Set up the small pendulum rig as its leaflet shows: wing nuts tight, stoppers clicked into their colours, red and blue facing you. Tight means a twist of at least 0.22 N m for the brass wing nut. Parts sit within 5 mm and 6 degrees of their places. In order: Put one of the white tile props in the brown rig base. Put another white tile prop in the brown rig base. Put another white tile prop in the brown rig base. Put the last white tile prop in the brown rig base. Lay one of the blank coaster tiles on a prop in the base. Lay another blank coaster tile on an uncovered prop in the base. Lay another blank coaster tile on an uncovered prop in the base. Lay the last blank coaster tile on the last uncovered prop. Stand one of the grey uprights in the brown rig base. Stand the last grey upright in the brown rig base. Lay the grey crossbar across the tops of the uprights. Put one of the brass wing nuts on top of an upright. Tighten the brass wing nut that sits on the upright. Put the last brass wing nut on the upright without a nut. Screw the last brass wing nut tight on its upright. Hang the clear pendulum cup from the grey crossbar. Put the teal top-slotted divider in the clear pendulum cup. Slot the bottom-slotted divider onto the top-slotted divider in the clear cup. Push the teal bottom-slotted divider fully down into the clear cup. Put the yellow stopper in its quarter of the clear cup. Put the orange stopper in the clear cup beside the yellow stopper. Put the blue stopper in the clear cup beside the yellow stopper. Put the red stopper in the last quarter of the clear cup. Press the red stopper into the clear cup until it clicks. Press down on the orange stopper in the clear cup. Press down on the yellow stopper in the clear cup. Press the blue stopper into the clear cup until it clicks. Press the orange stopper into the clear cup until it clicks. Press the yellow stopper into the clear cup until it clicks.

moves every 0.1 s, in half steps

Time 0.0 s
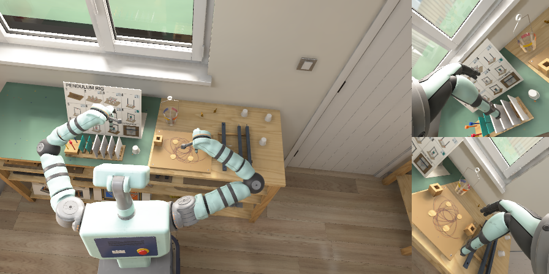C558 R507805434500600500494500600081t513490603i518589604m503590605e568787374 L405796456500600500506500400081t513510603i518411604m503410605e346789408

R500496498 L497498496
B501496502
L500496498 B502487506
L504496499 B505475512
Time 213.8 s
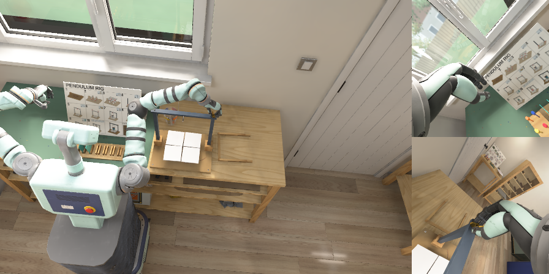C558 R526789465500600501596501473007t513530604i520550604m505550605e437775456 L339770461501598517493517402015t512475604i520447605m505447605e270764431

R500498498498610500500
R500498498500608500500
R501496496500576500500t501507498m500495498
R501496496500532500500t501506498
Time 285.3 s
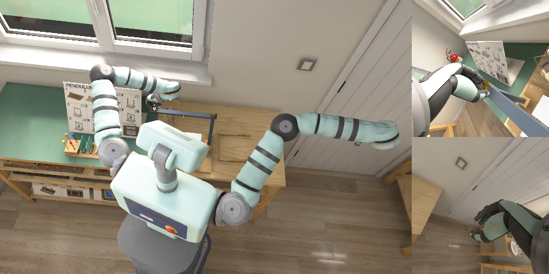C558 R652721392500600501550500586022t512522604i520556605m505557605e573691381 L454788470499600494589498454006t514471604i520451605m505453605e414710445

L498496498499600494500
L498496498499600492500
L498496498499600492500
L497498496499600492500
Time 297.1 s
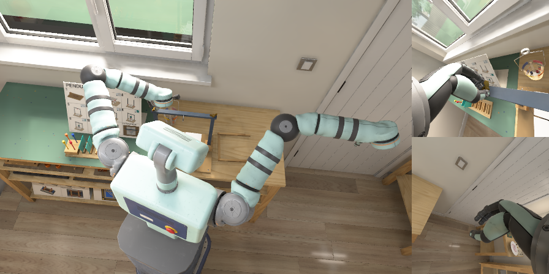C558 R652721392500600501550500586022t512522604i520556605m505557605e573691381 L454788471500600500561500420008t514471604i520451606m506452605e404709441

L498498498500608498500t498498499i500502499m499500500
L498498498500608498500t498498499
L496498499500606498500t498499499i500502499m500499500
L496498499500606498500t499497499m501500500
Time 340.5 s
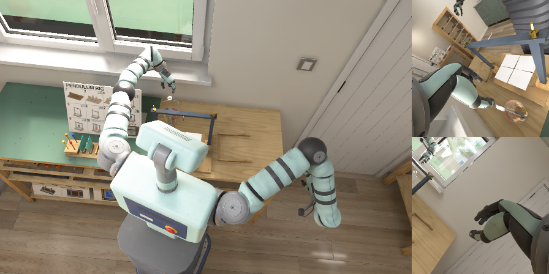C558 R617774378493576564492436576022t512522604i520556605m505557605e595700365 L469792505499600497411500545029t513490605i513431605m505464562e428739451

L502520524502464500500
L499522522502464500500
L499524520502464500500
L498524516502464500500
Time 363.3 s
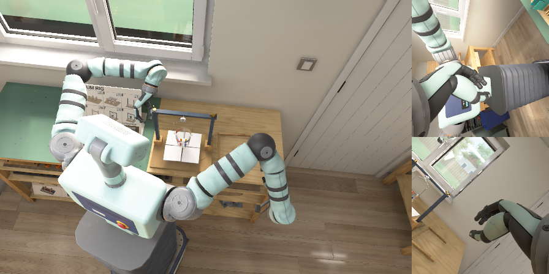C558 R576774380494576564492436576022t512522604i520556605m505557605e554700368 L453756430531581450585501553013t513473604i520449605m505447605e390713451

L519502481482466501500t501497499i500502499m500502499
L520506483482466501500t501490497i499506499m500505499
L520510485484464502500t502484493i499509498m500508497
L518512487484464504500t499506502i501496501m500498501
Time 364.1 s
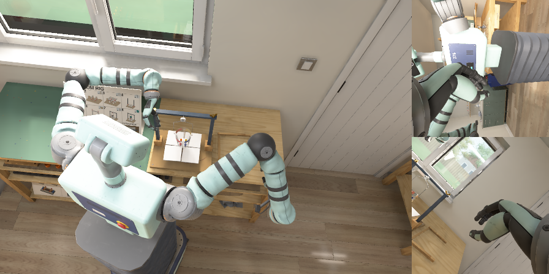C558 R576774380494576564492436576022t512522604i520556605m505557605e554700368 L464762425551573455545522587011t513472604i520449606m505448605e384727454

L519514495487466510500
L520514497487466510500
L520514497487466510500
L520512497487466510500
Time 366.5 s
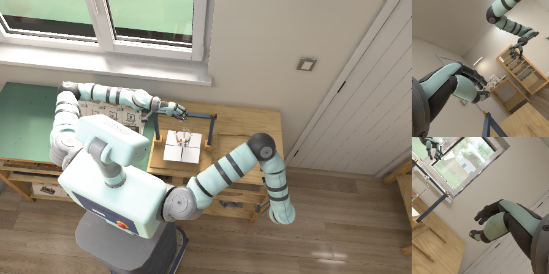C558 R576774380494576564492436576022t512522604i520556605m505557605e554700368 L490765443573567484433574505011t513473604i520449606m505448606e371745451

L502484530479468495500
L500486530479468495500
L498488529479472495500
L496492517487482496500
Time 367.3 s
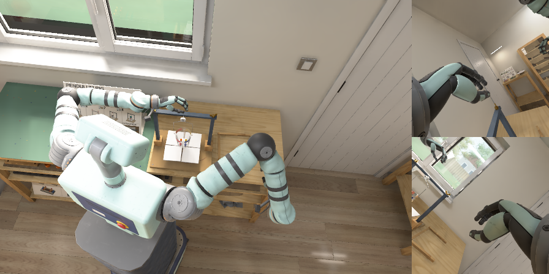C558 R576774380494576564492436576022t512522604i520556605m505557605e554700368 L491762450578562492438575477011t513473604i520449606m505448606e369752450

L496492513492488497500
L492488527483476494500
L489488536481470493500
L487488538480468491500
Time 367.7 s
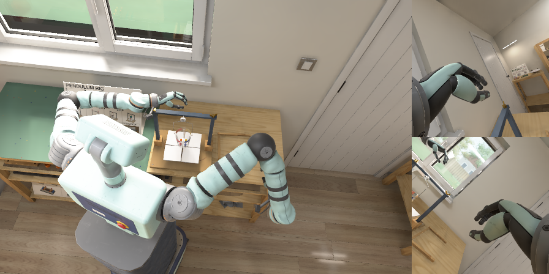C558 R576774380494576564492436576022t512522604i520556605m505557605e554700368 L490760457581558498447573457011t513473604i520449606m505448606e368756448

L485488537478468491500
L483488537480468491500
L479490537482468490500
L475492538480468491500
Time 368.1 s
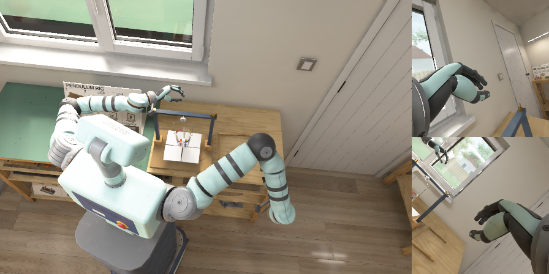C558 R576774380494576564492436576022t512522604i520556605m505557605e554700368 L486759466584553509464568436011t513473604i520449606m505448606e368764446

L471492539480468491500
L469492539482466490500
L465496537484466490500
L463498536484466490500e504530485
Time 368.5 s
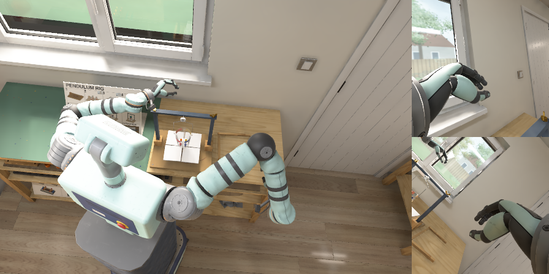C558 R576774380494576564492436576022t512522604i520556605m505557605e554700368 L479758475584550523487559421011t513473604i520449606m505448606e368771442

L459500536482466490500e504524487
L457500537483466492500e506528487
L454506533485464492500e508530485
L450510530487464492500
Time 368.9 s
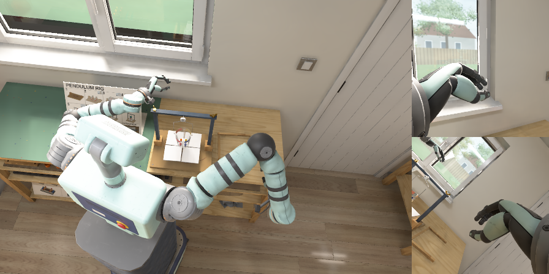C558 R576774380494576564492436576022t512522604i520556605m505557605e554700368 L469759484579548538512549413011t513473604i520449606m505448606e368777439

L446510528485464494500
L444512528485464494500
L441516525485464496500e507528481
L438520521485464496500e505528481
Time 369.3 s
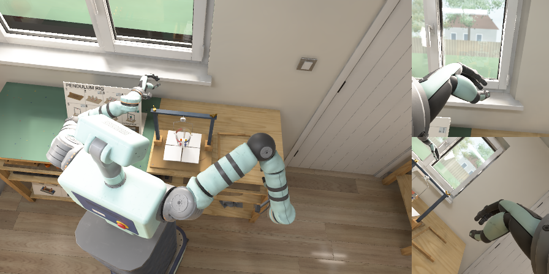C558 R576774380494576564492436576022t512522604i520556605m505557605e554700368 L456763490569550552536538415011t513473604i520449606m505448606e369783435

L436524519485464496500e507530479
L434526516486464498500e511532476
L431528512486464500500e510532472
L428534506484464500500e510532470
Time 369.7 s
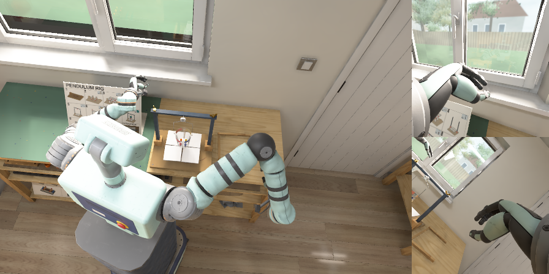C558 R576774380494576564492436576022t512522604i520556605m505557605e554700368 L441770494555556562558527423011t513473604i520449606m505448606e370790430

L428538503484464500500e510532468
L427540501484464502500e511532468
L425544497482464505500e511532466
L424548491481466507500e511532462
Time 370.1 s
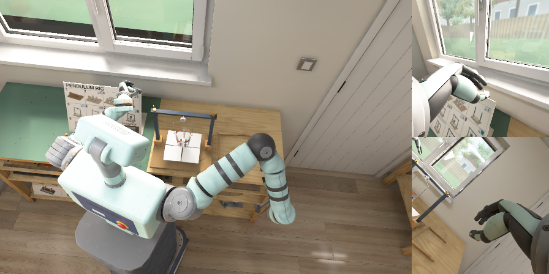C558 R576774380494576564492436576022t512522604i520556605m505557605e554700368 L424780494537565566576519438011t513473604i520449606m505448606e371797422

L423550487481466507500e510532460
L423552483481466507500e510530460
L422556477479468509500e508528456
L423560471477468509500e507526454
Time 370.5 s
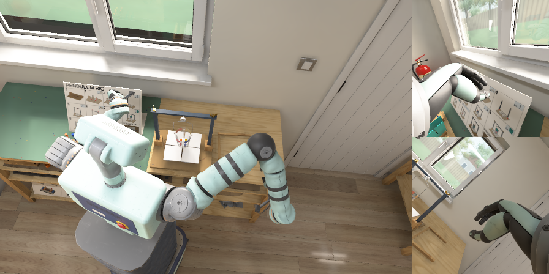C558 R576774380494576564492436576022t512522604i520556605m505557605e554700368 L407793490518577562588515455011t513473604i520449606m505448606e372803413

L425564469477468509500e515528449
L424566467477470511500e520530446
L428566462475472512500e515526447
L433568457475476510500
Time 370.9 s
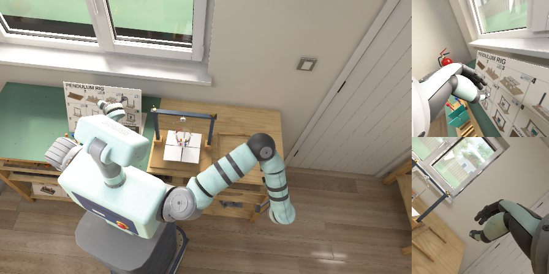C558 R576774380494576564492436576022t512522604i520556605m505557605e554700368 L391808481500587549595516472011t513473604i520449606m505448606e375809402

L435568455475476510500e515518449
L434568453473476510500
L438570450473478510500
L442570450473482510500
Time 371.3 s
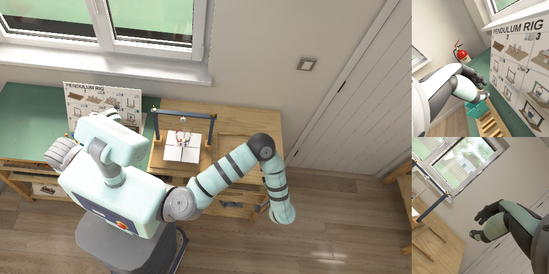C558 R576774380494576564492436576022t512522604i520556605m505557605e554700368 L377824470487595530597518485011t513473604i520449606m505448606e376812391

L444570448473484508500
L445570445473484508500e493504467
L447572445473482508500e492502471
L450566449473484508500
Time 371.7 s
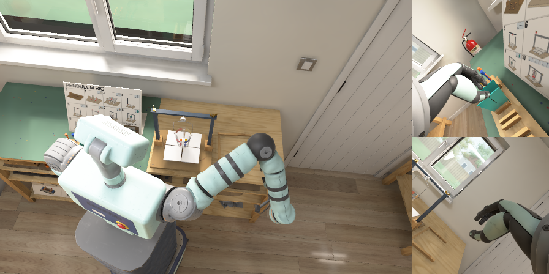C558 R576774380494576564492436576022t512522604i520556605m505557605e554700368 L365840458479597508597522493011t513473604i520449606m505448606e375813383

L469538468484490504500
L488510490
L498500498498500500500
hold
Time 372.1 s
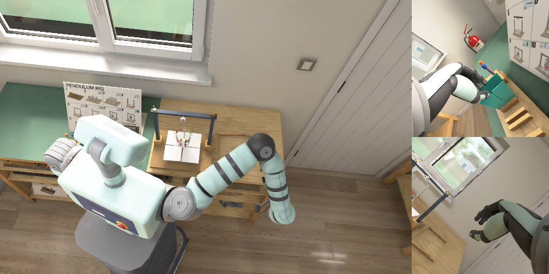C558 R576774380494576564492436576022t512522604i520556605m505557605e554700368 L362844455477597502597523494011t513473604i520449606m505448606e375813381

hold
hold
hold
L496514501500500498500
L494532501
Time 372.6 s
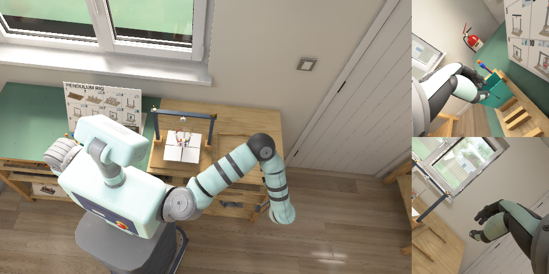C558 R576774380494576564492436576022t512522604i520556605m505557605e554700368 L362846455478598501597522495011t513473604i520449606m505448606e374813381

L494536501500500498500
L498534500
L500532498e488498504
L498528498
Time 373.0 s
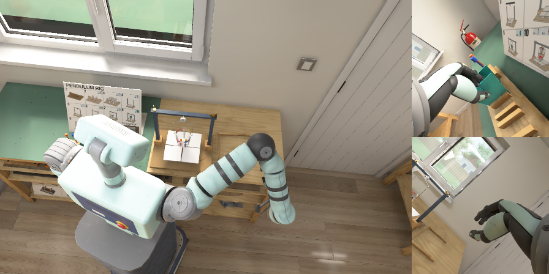C558 R576774380494576564492436576022t512522604i520556605m505557605e554700368 L362854456478598501597522494011t513473604i520449606m505448606e372813382

L498516498
hold
hold
Lt500498501i500504500m500503500
Lt500496501i500506500m500506500
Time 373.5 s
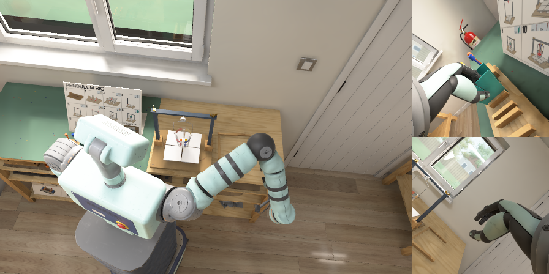C558 R576774380494576564492436576022t512522604i520556605m505557605e554700368 L362856456479598501598521494011t513472604i520449606m505449606e371813382

Lt500495500i500506500
Lt500493500i500506500m500506500
hold
Lt500496499i499503499m500502499
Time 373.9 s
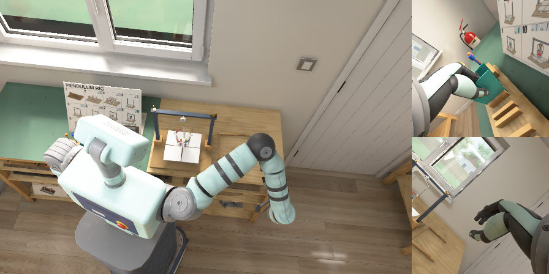C558 R576774380494576564492436576022t512522604i520556605m505557605e554700368 L362856456479598501598521494000t513467605i521455606m505455606e371813382

hold
hold
Li500501499
L498494498
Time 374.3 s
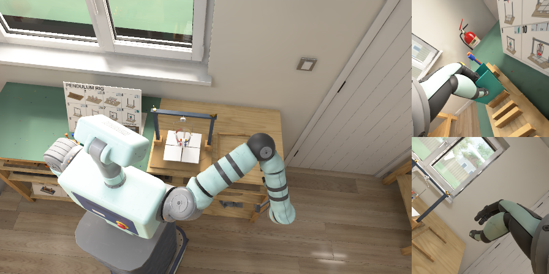C558 R576774380494576564492436576022t512522604i520556605m505557605e554700368 L362856456479598501598521494000t512467605i520455606m505455605e372813382

L498474498
L498452500
L497436508503500508500
L497426519506500515500e509500519
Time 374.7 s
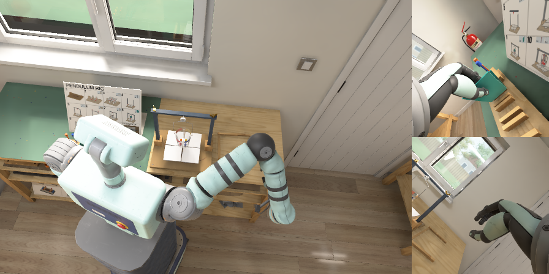C558 R576774380494576564492436576022t512522604i520556605m505557605e554700368 L361847456477597503597523495000t513467605i520455605m505455605e374813382

L496416531511500523500e505498532
L496408541514500528500e506494540
L498404543517500530500e512494541
L502402538519498532500e518494540
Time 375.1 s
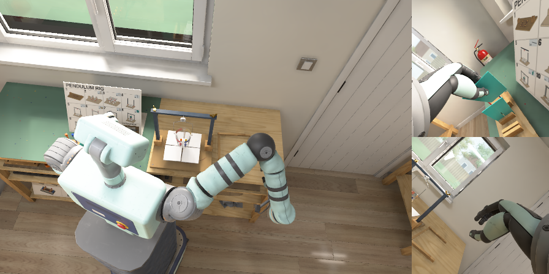C558 R576774380494576564492436576022t512522604i520556605m505557605e554700368 L361827465459590512591542498000t513467605i520455605m505455605e375812390

L507402535520498529500e522496537
L511400533522500527500e518492540
L514400528524500525500e516490540
L520400527524500525500e520490540
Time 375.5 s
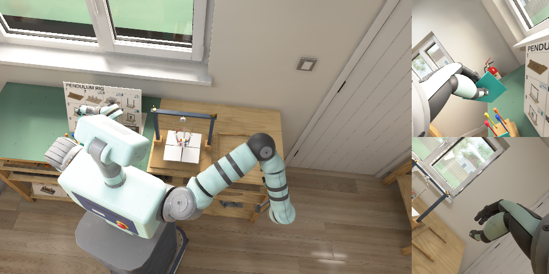C558 R576774380494576564492436576022t512522604i520556605m505557605e554700368 L363805473442577525581559507000t513467605i520455605m505455605e380811398

L524402525524500523500e521488543
L526402523525500521500e519484544
L529402520527500520500e519482544
L535402517527502518500e515478546
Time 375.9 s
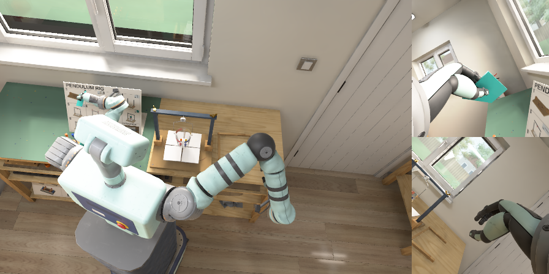C558 R576774380494576564492436576022t512522604i520556605m505557605e554700368 L368783478431562537571568519000t513467605i520455605m505455605e384807408

L540404514526504514500e509476549
L542404514528506512500
L546408513528510510500
L550410511528512510500
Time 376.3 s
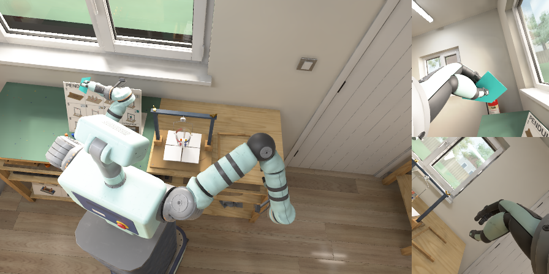C558 R576774380494576564492436576022t512522604i520556605m505557605e554700368 L378762482428546552566569530000t513467605i520455605m505455605e387802419

L554414510527514508500
L556416510525518504500e517464546
L562420511523522503500e519462546
L567426512520526501500e524462539
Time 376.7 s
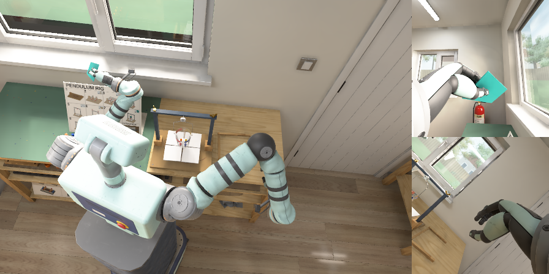C558 R576774380494576564492436576022t512522604i520556605m505557605e554700368 L392744485434532568567566534000t513467605i520455605m505455605e392794429

L570432512518530501500e525464533
L572436512516534500500e526466528
L574444511514536500500e526470525
L576452511510538501500e525472521
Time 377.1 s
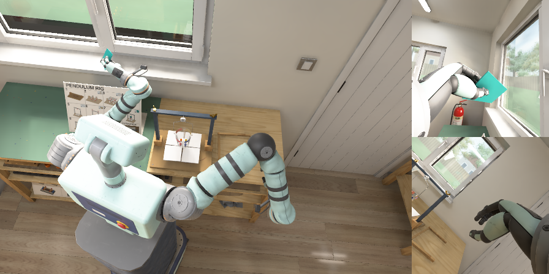C558 R576774380494576564492436576022t512522604i520556605m505557605e554700368 L409730489453522585574562525000t513467605i520455605m505455605e398786435

L578458509506538501500e523474517
L578464507505538503500
L579470505503538504500
L579476501501538504500
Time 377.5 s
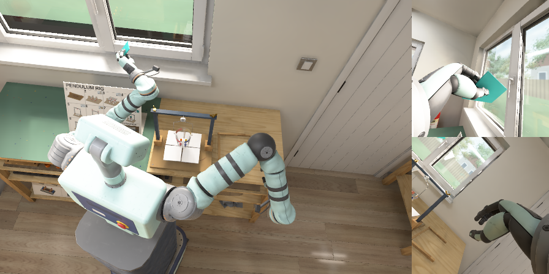C558 R576774380494576564492436576022t512522604i520556605m505557605e554700368 L428722491478518596577563506000t513467605i520455605m505455605e404781438

L578478497501540504500
L580482494499540506500e514482510
L582488492497538507500e513482508
L581494488497538507500e517488504
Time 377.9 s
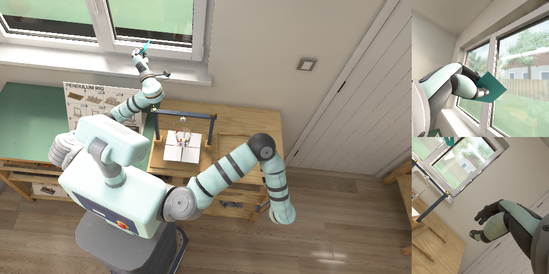C558 R576774380494576564492436576022t512522604i520556605m505557605e554700368 L448718490505519598573566484000t513467605i520455605m505455605e408777440

L580498482495538509500e514490502
L574500479495536509500
L542500486497522505500
L511500494
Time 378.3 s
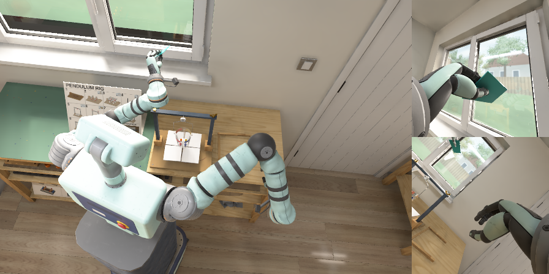C558 R576774380494576564492436576022t512522604i520556605m505557605e554699368 L464718487525522594564569467000t513467605i520455605m505455605e411775440

L498498498500504500500
hold
hold
hold
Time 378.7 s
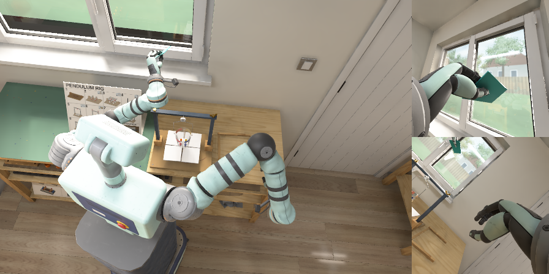C558 R576774380494576564492436576022t512522604i520556605m505557605e554699368 L464718487527522594563569466000t513467605i520455605m505455605e411775440

L498498498
L517500491498508502500
L548504481495522507500
L569508472493532509500e514492500
